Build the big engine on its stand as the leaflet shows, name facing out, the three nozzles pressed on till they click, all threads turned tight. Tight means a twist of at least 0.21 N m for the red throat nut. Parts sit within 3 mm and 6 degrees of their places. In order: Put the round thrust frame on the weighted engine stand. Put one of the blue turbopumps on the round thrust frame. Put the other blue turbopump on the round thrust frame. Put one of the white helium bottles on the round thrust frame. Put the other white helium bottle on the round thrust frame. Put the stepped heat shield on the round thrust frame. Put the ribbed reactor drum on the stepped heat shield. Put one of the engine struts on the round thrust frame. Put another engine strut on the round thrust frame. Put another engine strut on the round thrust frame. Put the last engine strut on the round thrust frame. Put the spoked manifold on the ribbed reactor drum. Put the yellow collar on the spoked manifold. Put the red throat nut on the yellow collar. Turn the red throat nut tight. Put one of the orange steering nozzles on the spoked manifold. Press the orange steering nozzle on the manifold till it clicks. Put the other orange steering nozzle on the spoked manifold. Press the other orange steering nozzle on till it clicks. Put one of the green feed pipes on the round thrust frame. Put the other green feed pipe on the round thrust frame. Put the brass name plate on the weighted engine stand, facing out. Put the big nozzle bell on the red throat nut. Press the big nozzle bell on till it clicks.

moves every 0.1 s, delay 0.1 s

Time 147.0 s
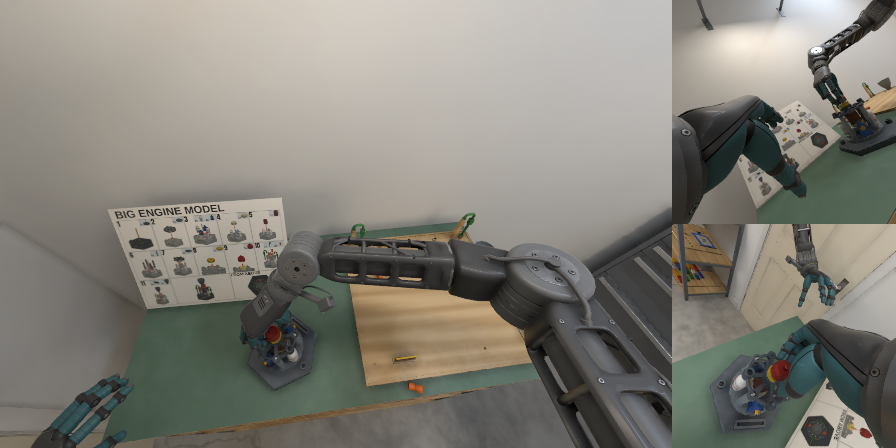C552 R467642287499600500421500438036t515521625i524572626m506572626r490540566e573586288 L403643252533565569472576442096t515512623i521394624m504394625r487393622e387579134

R499500500501439500500t500501500
R499500500501439500500e440495493
R499501500501440499500
R500500500501439499500e443486487
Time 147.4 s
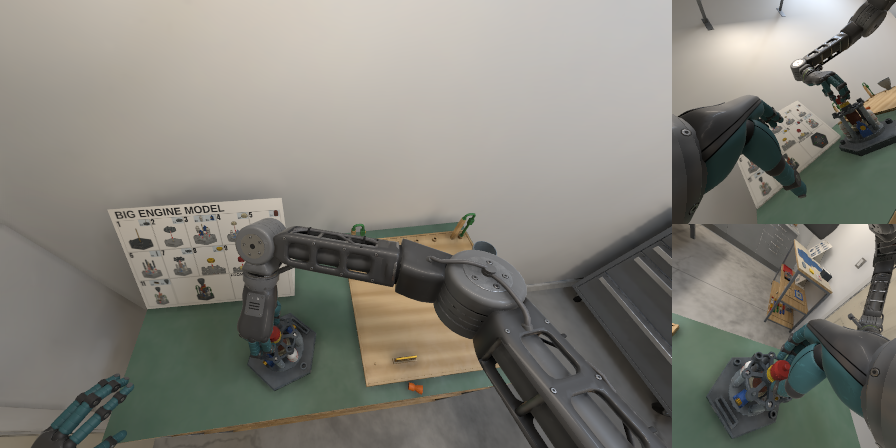C552 R467642287498600500482500402035t515522625i524572626m506572626r490540566e552588286 L403643252533564569472576442096t515512623i521394624m504394625r487393622e387579134

R500500500501439499500
R500500500501446499500
R500500500502467499500
hold
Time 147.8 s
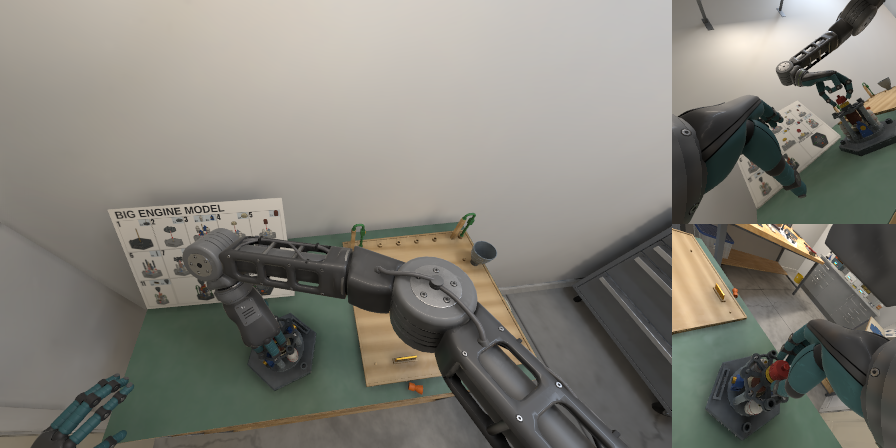C552 R466642287499600499564500423035t515522625i524571626m506572626r490540566e533584281 L403643252533564569472576442096t515512623i521394624m504394625r487393622e387579134

R501500502
hold
R500500501500500500500t500503500i500496500m500497500
Rt500505500i500493500m500494500
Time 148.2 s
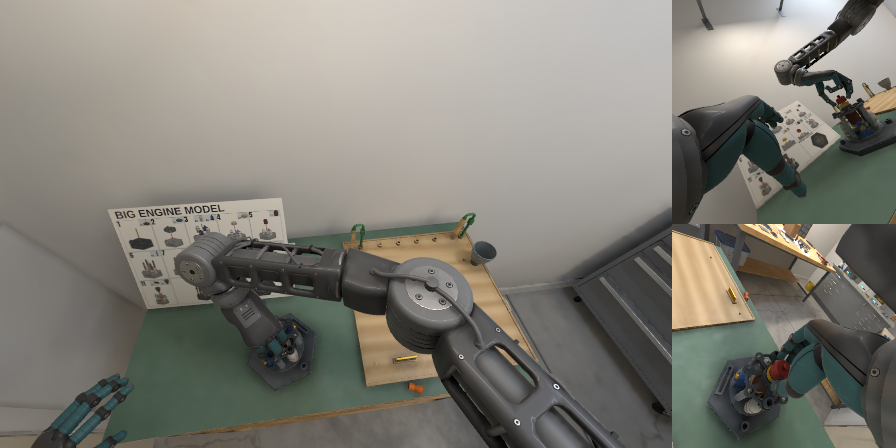C552 R467642287499600500567501426035t515522625i524571626m506572626r490540566e531583280 L403643252533564569472576442096t515512623i521394624m504394625r487393622e387579134

Rt500505500i500493500
Rt500505500i500493500m500494500
Rt500501500i500498499m500494500
Rt500504499i499495499m500498499
Rt500510498i499493498m500497498r500500498
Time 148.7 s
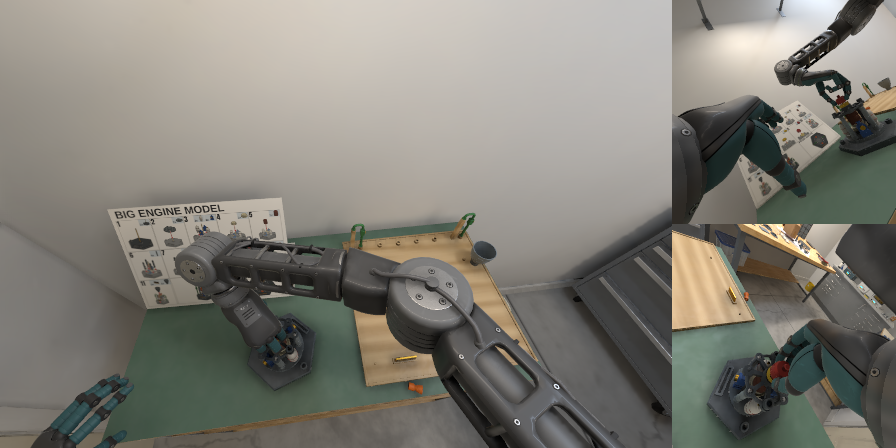C552 R467642287499600500567500426024t515526625i524566626m506565626r490540566e531583280 L403643252533565569472576442096t515512623i521394624m504394625r487393622e387579134

Rt501515496i499491498m500494497r500500497
R499500500500501500500t501513496r500500497
R500500500500516500500t501510498i498492498m500495498r500500497e508500504
R500500500500538500500t501509498r500500497
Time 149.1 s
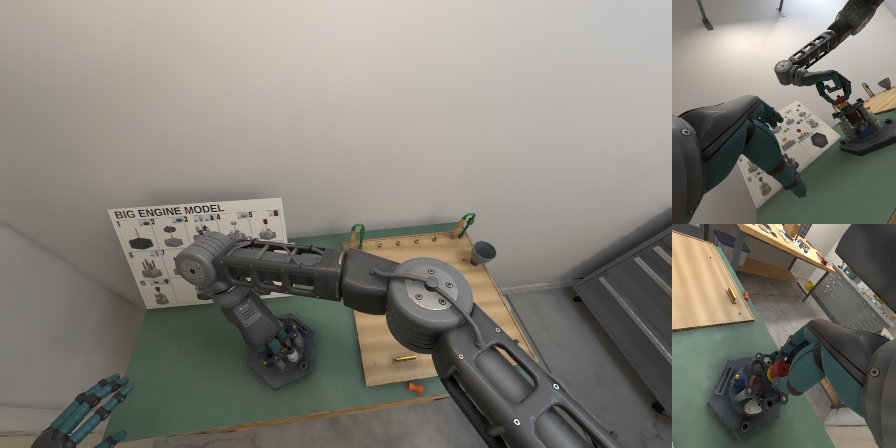C552 R467642287499600500566500425023t515528624i525565626m507566626r490540563e531583280 L403643252533564569472576442096t515512623i521394624m504394625r487393622e387579134

R500500501500555501500r500500497e541511514
R500501501499560501500t502511497r500501497
R500500501499561501500t502513497m499494498r500501497e557510513
R500500501499561500500t502514496i499491497
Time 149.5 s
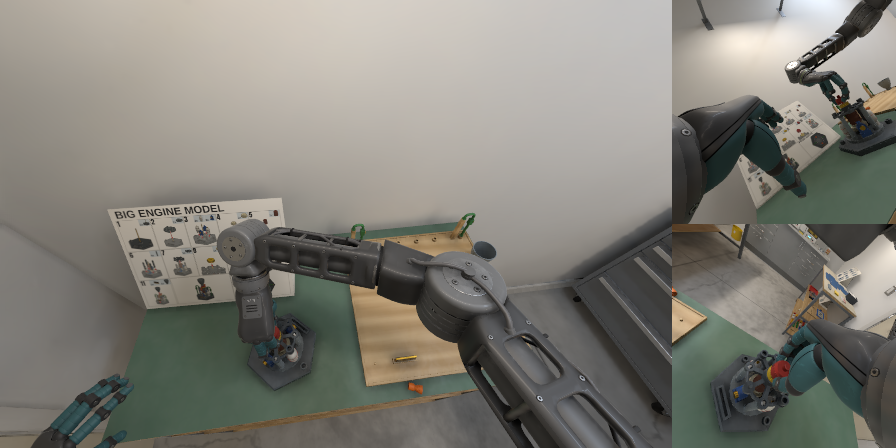C552 R467642287499600500499500400023t515527624i524565626m507566625r490541559e544587285 L403643252533564569472576442096t515512623i521394624m504394625r487393622e387579134

R500500501500561500500i499490497r500501498e560503506
R500500501500561500500m500493497
R501500500500556501500r500501499e550487502
R501500500500549501500r500501499
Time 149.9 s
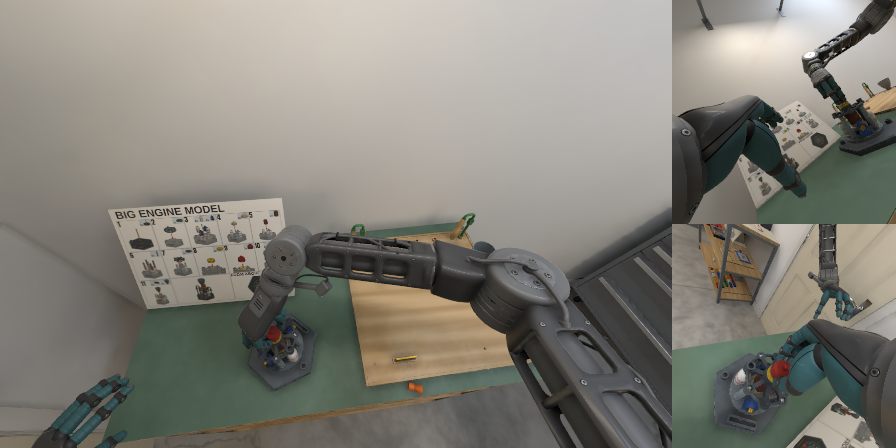C552 R467642288500600500425500434022t515528624i525565626m506565625r490542556e567588288 L403643252533565569472576442096t515512623i521394624m504394625r487393622e387579134

R501500501500544501500e527475501
R501500501500540501500e517471501
R501500500500537500500
R501500500500536500500
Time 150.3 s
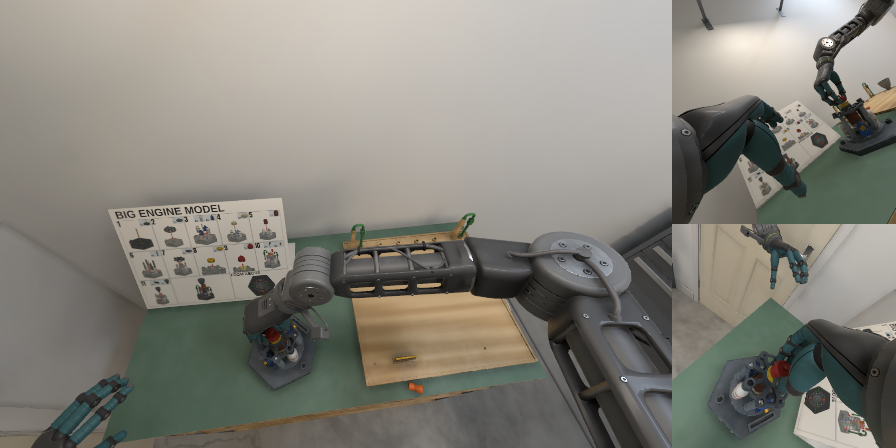C552 R467642288499600500401499487022t515528624i525565626m506565625r490543556e579579288 L403643252533565569472576442096t515512623i521394624m504394625r487393622e387579134

R501501500500537500500
R501501500500538500500
R501500500500540500500t503512497i498491497m500494498e492506501
R500500500501544500500t503514497i498490497
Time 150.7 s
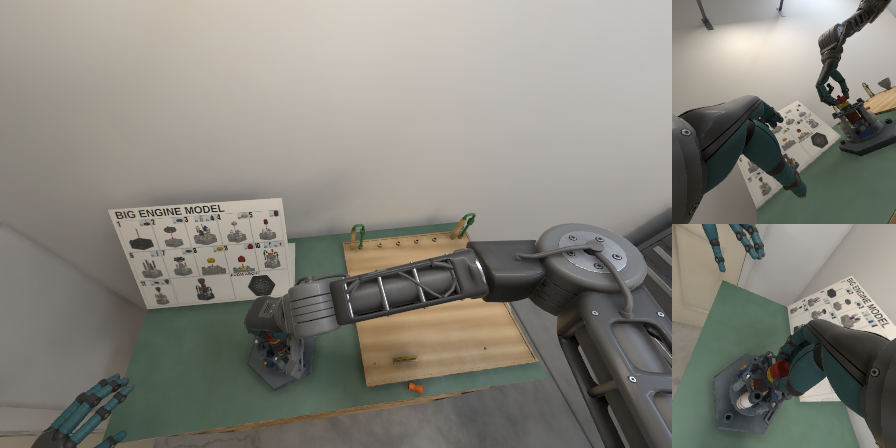C552 R467642287499600499407499537022t515528624i525565626m506565625r490543556e579575288 L403643252533565569472576442096t515512623i521394624m504394625r487393622e387579134

R500500500500552500500
R500500500500558500500e458515501
R500500499500561500500
R500500500501561499500e445516495
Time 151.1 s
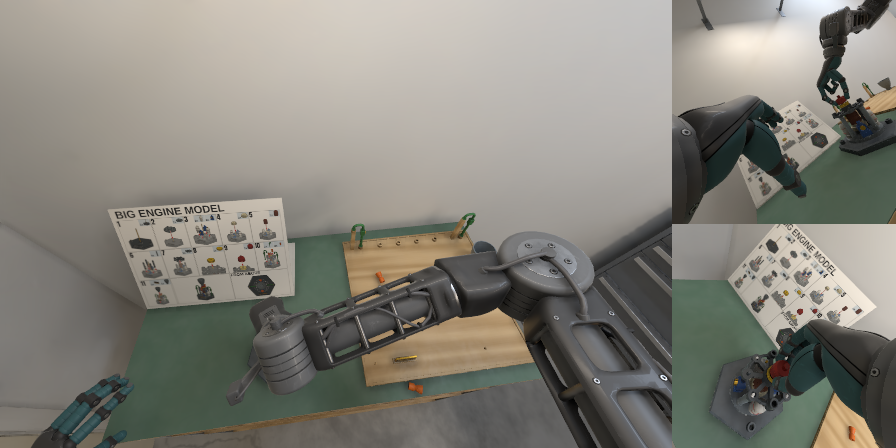C552 R467642287499600500455500589022t515527624i525565626m506565625r490543556e569580289 L403643252533565569472576442096t515512623i521394624m504394625r487393622e387579134

R500500499500561499500e446514492
R500500499500550499500e454502492
R500500499501528500500
hold
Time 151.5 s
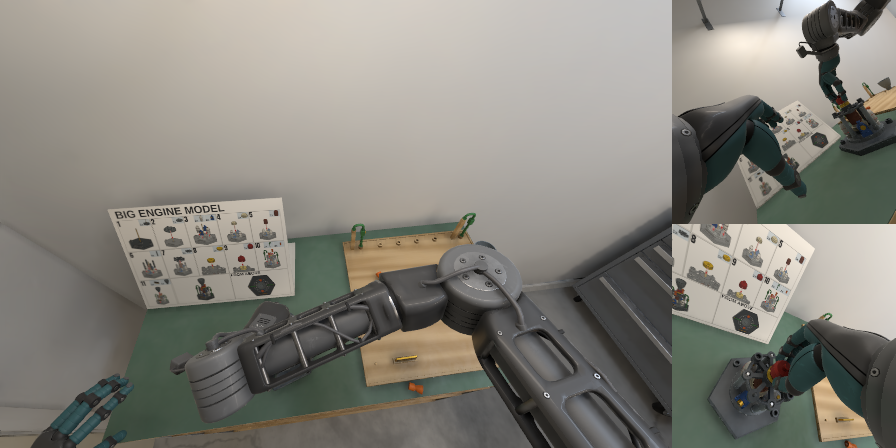C552 R467642287499600500527501596022t515528625i525565626m506565625r490543556e549584286 L403643252533564569472576442096t515512623i521394624m504394625r487393622e387579134

R500500500500501500500t503510498i498492498m500496499
R500500500
Rt502508498i498494498m500497499
R500500500500497500500t501503499i499497499m500498499
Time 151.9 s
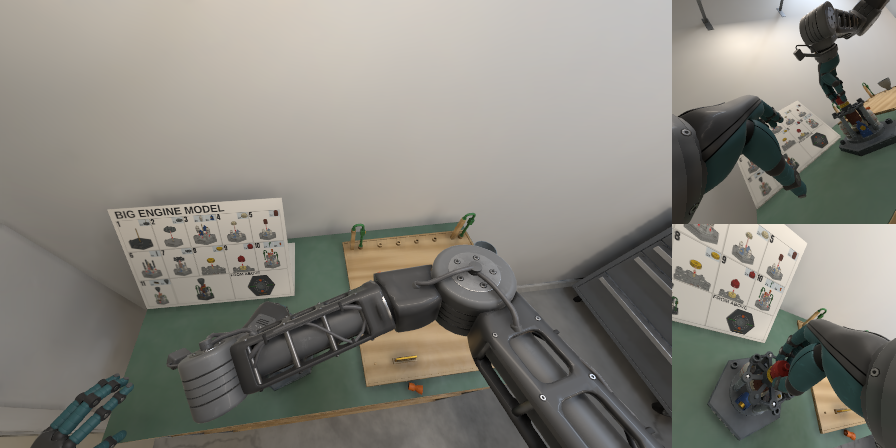C552 R467642287499600500530500595023t515527625i525565626m506566625r490543556e547584286 L403643252533564569472576442096t515512623i521394624m504394625r487393622e387579134

R500500500500492500500t500499500i500501500m500501500
R500500501499475500500t500497500i501503500m500503500
R500500501499455500500t500496500i501505500m500505500e538480509
R501500501500443500500t500494500i500507500m500506500r500498504
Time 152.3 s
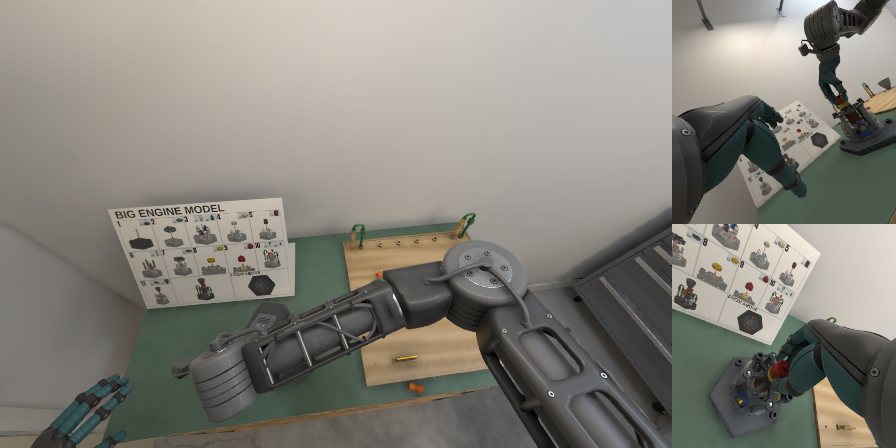C552 R467642287499600499508501600028t515525625i525567626m506568625r490543556e551583287 L403643252533565569472576442096t515512623i521394624m504394625r487393622e387579134

R502500500501440500500t500497500i499504500m500503500r500497506e551480505
R501501500500440500500r500498508
R500500500500441501500e544484499
R500500501499448501500t500501500r500500504e530480498 Le500500500
